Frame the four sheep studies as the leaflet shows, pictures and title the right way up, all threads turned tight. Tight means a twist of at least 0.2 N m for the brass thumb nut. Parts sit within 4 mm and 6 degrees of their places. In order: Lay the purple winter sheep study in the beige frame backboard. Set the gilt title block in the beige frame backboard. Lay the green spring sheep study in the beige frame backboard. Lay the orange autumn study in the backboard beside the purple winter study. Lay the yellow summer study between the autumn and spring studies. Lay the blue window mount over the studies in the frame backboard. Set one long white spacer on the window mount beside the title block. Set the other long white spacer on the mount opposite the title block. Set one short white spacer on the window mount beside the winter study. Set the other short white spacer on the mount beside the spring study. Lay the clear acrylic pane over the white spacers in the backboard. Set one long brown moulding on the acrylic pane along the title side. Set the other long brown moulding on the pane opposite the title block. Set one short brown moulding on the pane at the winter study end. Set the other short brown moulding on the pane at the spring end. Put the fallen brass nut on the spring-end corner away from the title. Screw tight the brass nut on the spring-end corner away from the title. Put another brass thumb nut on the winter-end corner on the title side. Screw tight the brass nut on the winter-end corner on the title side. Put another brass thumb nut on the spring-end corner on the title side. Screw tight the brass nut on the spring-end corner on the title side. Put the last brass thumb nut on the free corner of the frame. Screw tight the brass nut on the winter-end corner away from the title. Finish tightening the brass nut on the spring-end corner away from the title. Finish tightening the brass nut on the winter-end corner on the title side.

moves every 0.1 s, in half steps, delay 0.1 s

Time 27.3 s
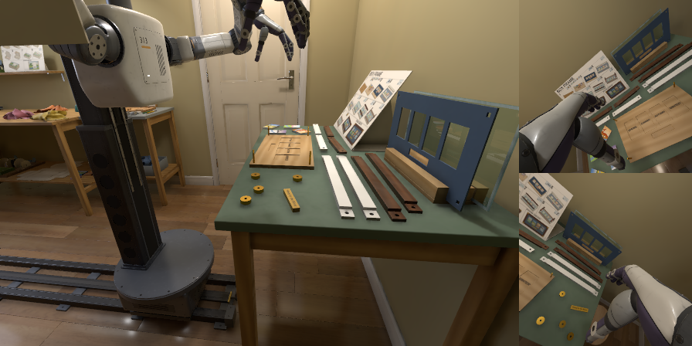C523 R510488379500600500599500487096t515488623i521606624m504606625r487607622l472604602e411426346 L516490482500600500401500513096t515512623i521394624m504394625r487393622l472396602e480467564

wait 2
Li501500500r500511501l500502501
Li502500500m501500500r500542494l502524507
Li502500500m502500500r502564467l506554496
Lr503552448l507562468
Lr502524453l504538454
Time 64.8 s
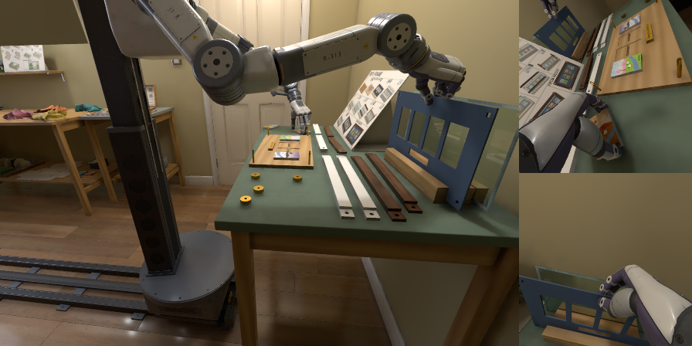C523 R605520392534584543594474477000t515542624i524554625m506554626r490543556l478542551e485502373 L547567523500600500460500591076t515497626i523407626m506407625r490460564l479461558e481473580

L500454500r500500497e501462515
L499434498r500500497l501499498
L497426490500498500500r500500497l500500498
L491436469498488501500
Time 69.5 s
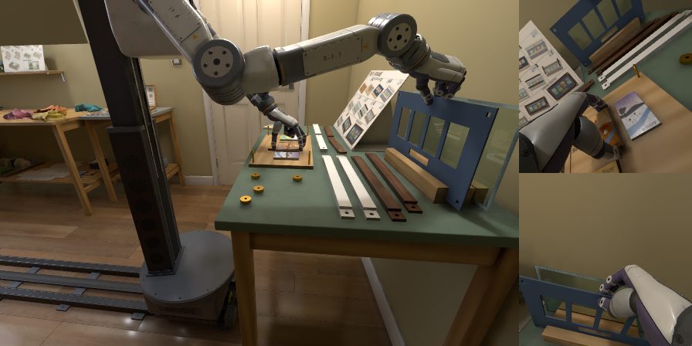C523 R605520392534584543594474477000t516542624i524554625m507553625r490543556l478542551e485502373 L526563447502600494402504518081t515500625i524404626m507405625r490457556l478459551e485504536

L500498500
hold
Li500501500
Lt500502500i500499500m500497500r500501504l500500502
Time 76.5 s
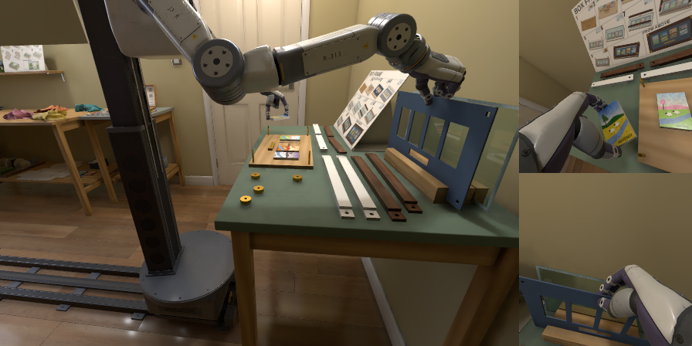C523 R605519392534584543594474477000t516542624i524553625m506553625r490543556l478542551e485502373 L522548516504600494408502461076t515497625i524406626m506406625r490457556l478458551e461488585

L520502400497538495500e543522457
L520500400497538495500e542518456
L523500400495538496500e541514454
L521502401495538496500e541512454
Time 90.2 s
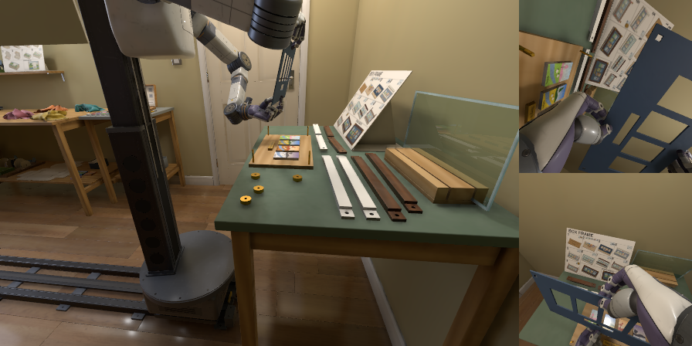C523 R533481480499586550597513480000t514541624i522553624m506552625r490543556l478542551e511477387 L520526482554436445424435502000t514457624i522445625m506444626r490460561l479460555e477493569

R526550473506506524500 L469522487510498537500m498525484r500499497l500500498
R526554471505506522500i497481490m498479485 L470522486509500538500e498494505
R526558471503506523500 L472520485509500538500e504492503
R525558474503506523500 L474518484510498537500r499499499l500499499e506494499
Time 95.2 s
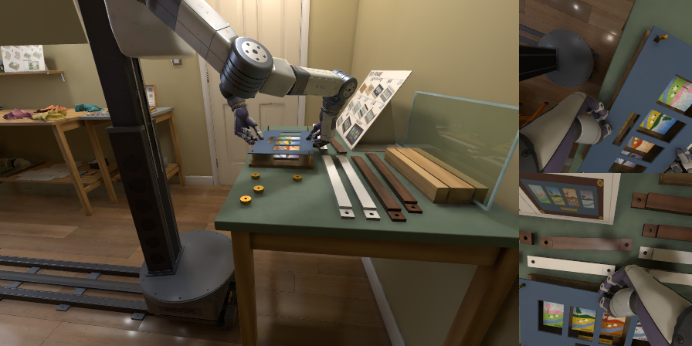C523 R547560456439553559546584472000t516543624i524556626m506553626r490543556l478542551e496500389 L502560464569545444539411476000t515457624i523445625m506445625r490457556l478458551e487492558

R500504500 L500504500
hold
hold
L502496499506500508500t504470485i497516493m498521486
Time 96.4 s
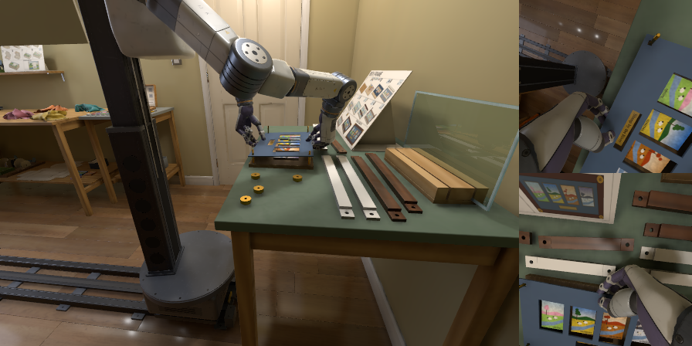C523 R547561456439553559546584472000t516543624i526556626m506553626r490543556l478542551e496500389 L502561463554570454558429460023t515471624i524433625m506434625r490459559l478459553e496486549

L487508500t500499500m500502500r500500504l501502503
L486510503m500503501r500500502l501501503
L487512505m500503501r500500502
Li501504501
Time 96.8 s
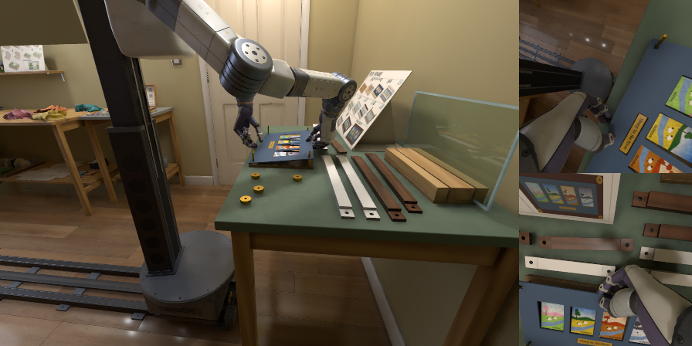C523 R547561456439553559547584472000t515542624i526555626m506553626r490543556l478542551e496500389 L499563463550575458562435457024t515471624i523429625m506434625r490459564l479461558e497486546

Li501507501m500501500r500500501l500500501
L500500500r500500501l500500501
hold
Rt502528486i495485493m498479486
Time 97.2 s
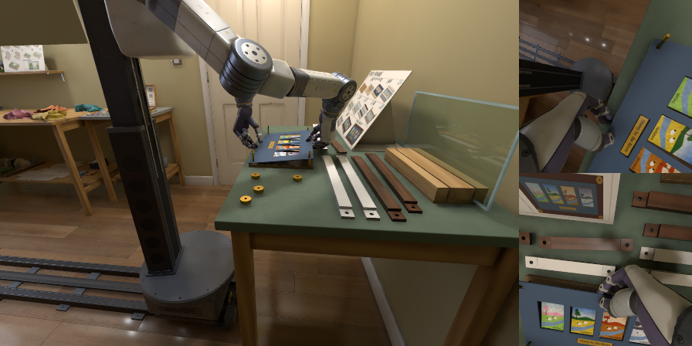C523 R547561456439553559547584473000t515542624i526555626m506553626r490543556l478542551e496500389 L498563463550575458562434457021t515471624i524435626m506436625r490459566l479461559e497487546

R498498501495500494500t500510496i498495498m499492496
R497496504489500488500t500499500i500501500m500501500
R497494504487502484500t500497500i500503500m500503500e498496483
R496496505487502484500t500495500i500504500m500504500
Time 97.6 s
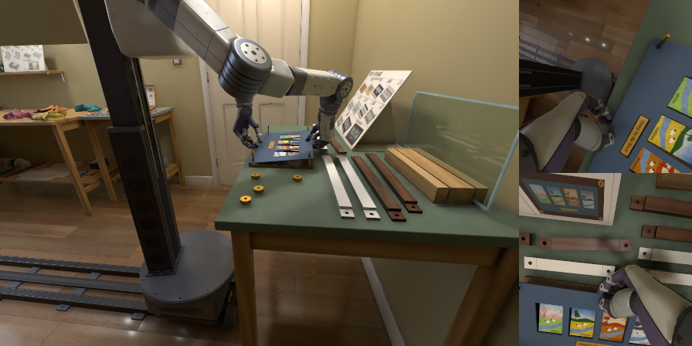C523 R547561456442559556551580468000t515541624i526557626m506556627r490543556l478542551e495500388 L498563463550575458562435457020t515471624i524436626m506436625r490459566l479461559e497487546

R497496504487502484500t500487500i500510499m500510499r500499502l501498502
R498498505486502482500t500486500i499510499m500510499r500498506l500499503
R503500505482504478500t500492500i498509499m500506499r500499504l500499504
R506504503478504475500t500499500i498503499m500501499r500499503l500499503
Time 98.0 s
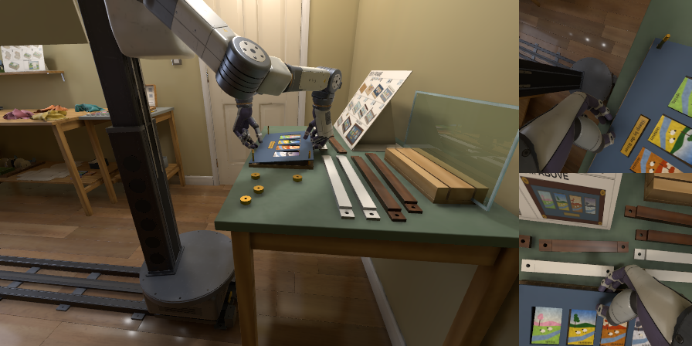C523 R547561457452572551560569460023t515528624i525567625m506566626r490541560l478541553e495500385 L498563463550575458562434457020t515471624i524436626m506436625r490459566l479461559e497487546

R510502502485502483500i499497500m500498499r500500502l501498504
R512498501m500498500
R512496498499500498500r500500502l501499503
R512498498i500498500r500500502
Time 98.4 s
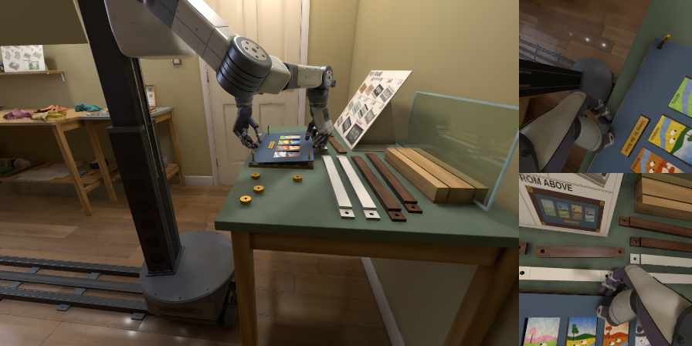C523 R550561457460580544566559453021t515529624i524566625m506565625r490541563l478539558e495500386 L498563464550575458562434457020t515471624i524436626m506436625r490459566l479461559e497487546

Rr500500502
Rr500500502l500501501
R500498500
hold
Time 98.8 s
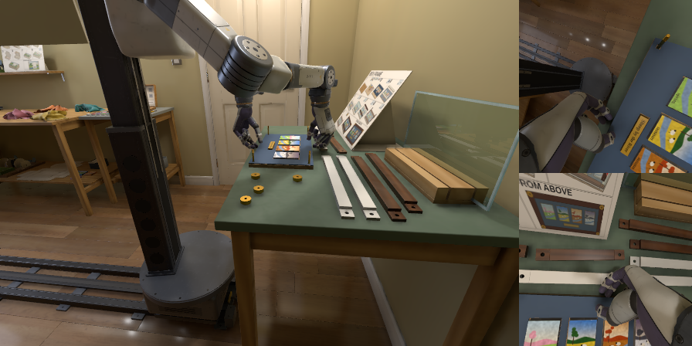C523 R551561456460580544566559453020t515529624i524564625m506564625r490541565l478539559e496499386 L498563464550575458562434457020t515471624i524436626m506436625r490459566l479461559e497487546

R502496499t500494500i500506500m500506500
R500476500
R500450496502498499500
R500436473503492489500
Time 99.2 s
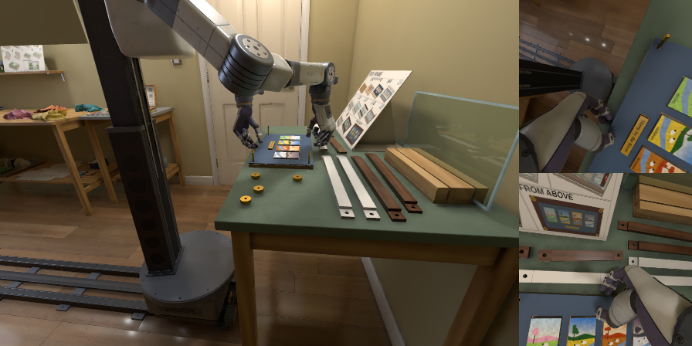C523 R551557456460580544566558453030t515524624i524569625m506569625r490541565l478539560e496499386 L498563463550575458562434457020t515471624i524436626m506436625r490459566l479461559e497487546

R499440446505484479500
R498460418503478471500e466476403 L499500498
R500482401498474465500e453474396
R499494394493474465500e447472401
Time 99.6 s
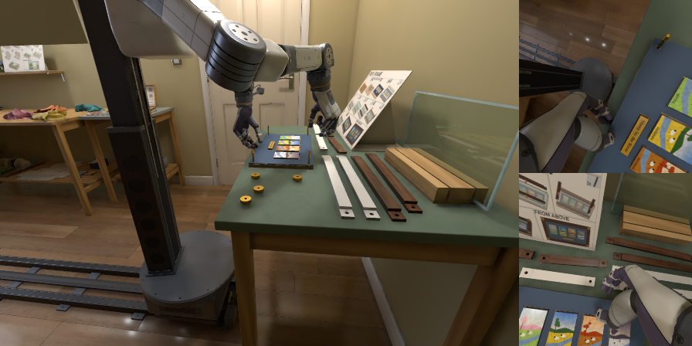C523 R551547443469586541581546463032t515523624i524570625m506570625r490541565l478539560e492495371 L498563463550575457562434457020t515471624i524436626m506436625r490459566l479461559e497487546

R499498394488476468500
R500498396483480471500
R500502396478482471500
R498504395476482474500
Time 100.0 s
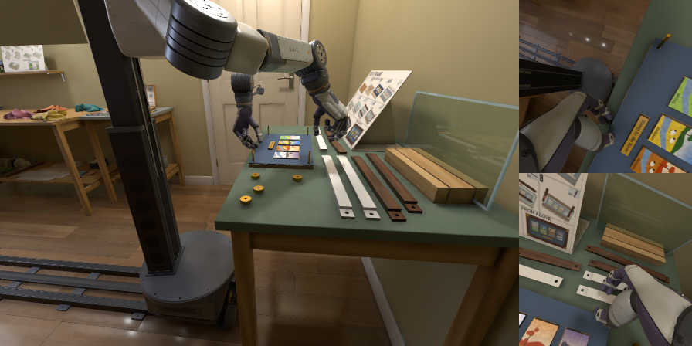C523 R552546420485595527594522475032t515523624i524570625m506570625r490541565l478539560e481488353 L498563463550575458562434457020t515471624i524436626m506436625r490459566l479461559e497487546

R496508396473482478500
R497516403471484483500
R495528412473488487500e471474470
R496540444482492491500
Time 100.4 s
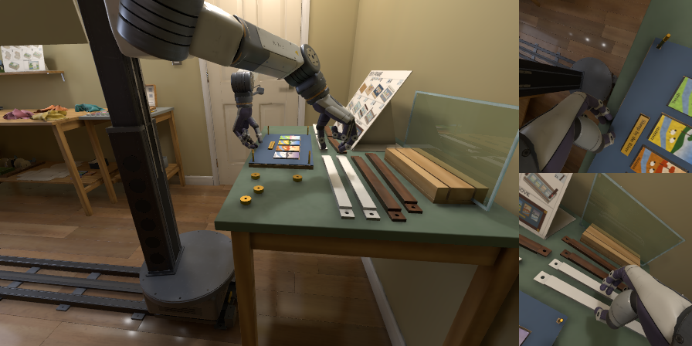C523 R551549397497600506599504485032t515523624i524570625m506570625r490541565l478539560e471482342 L498563463550575458562434457020t515471624i524436626m506436625r490459566l479461559e497487546

R498544474491496496500
R499530494
hold
hold
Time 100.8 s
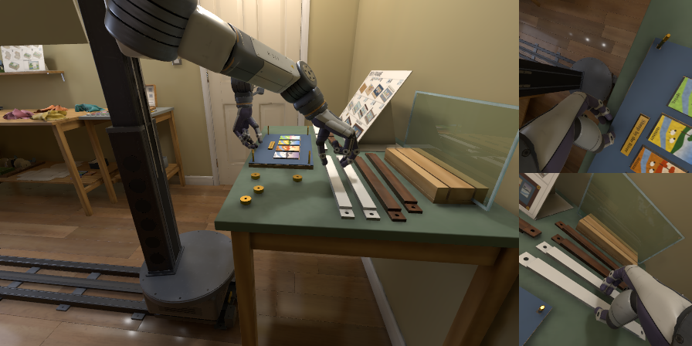C523 R551556392500600500599500488032t515523624i524570625m506570625r490541565l478539560e468481340 L498563463550575458562435457020t515471624i524436626m506436625r490459566l479461559e497487546

R500500500
R500504500 L500496500t500506501i500494500m500494500
R503520501 L500472500
R503536501 L503446501500498500500t500505500
R501538502501502502500 L515430503496480497500
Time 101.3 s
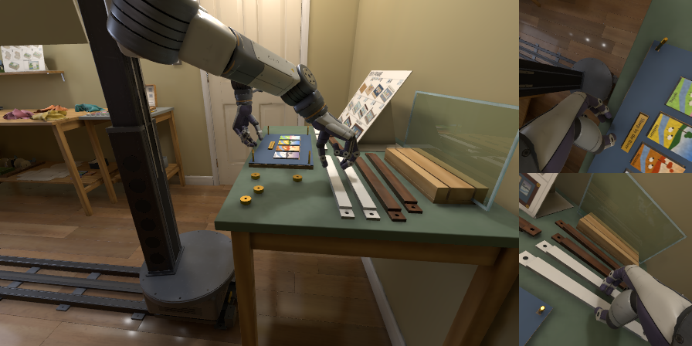C523 R551559392500600500599500487032t515523624i524570625m506570625r490541565l478539560e468482341 L498559463550575458562434457030t515476625i524431626m506430625r490459566l479461559e497486547

R498530501 L530428505491458496500
R496522502500500500500 L540446508488440495500
R494514501 L548472511488432495500
R489510501 L550486510485426497500
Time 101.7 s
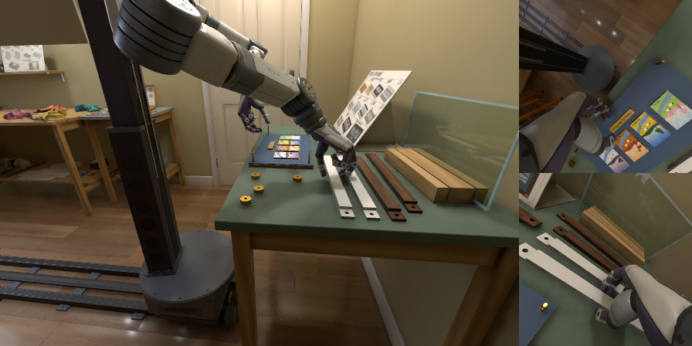C523 R551565392500600500599501487032t515523624i524570625m506570625r490541565l478539560e469486343 L506546466564572472570431484032t515477624i524430626m506430625r490459566l479461559e498482550

R489508501 L548490511482424496500
R494504501 L546492510482426496500
L546492510482428496500
L543494509478428498500
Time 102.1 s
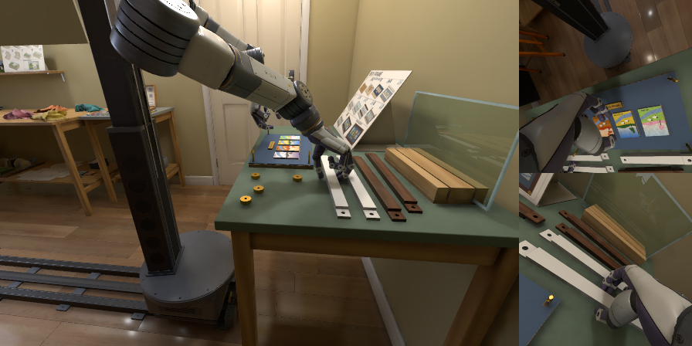C523 R549566392500600500599500487032t515523624i524570625m506570625r490541565l478539560e468486343 L517544469573569503564430531032t515477624i524430626m506430625r490459566l479461559e494486552

R500500500 L543494509477428499500
L542496507477428499500
L541496506477428499500
L542498503475428499500
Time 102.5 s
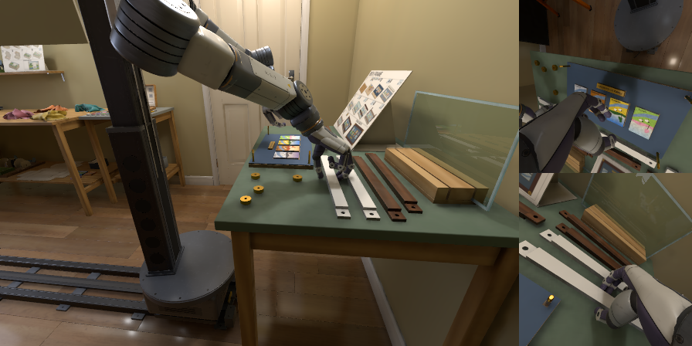C523 R549566392500600500599500487032t515523624i524570625m506570625r490541565l478539560e468486343 L525543472564571529536439570032t515477624i524430626m506430625r490459566l479461559e490492552

L543500505473430500500
L543502505471430501500
L542502503470430500500
L544502502470430500500
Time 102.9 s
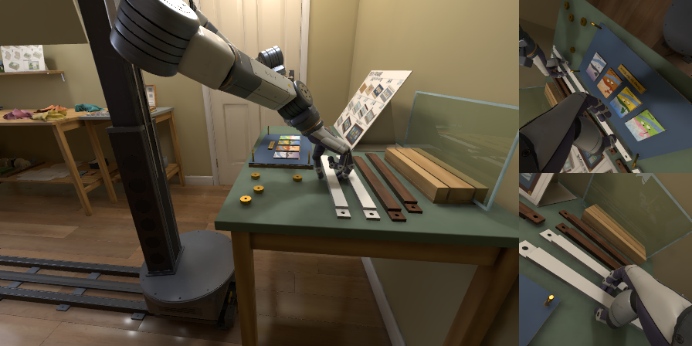C523 R549566392500600500599500487032t515523624i524570625m506570625r490541565l478539560e468486343 L534543473543579543493455589032t515477624i524430626m506430625r490459566l479461559e487497550

L544502502469432500500
L546504501469432500500
L546506501469434500500
L547508503466434500500
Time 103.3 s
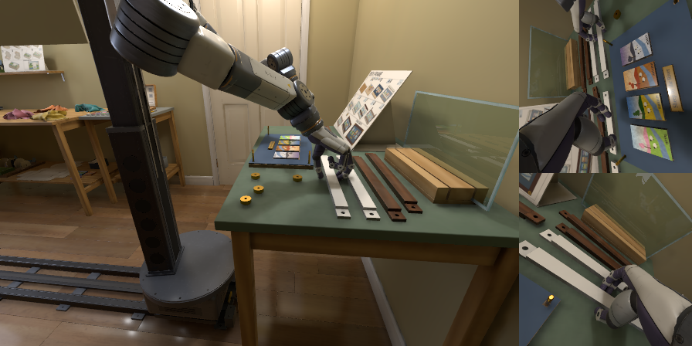C523 R549566392500600500599500487032t515523624i524570625m506570625r490541565l478539560e468486343 L543545473520589540448475582032t515477624i524430626m506430625r490459566l479461559e483503546

L549508504465434498500
L550508506465432498500e486520473
L551510507464432500500
L552518509463434499500
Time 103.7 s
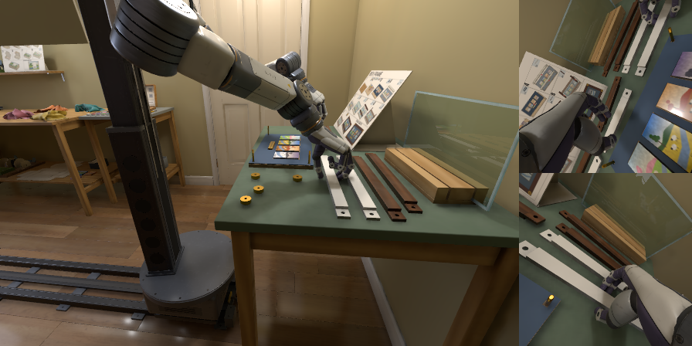C523 R549566392500600500599500487032t515523624i524570625m506570625r490541565l478539560e468486343 L553547474504598522414492551032t515477624i524430626m506430625r490459566l479461559e479508540

L550528510467438497500
L535540507477456499500
L517546502488476499500
L507532501495490498500
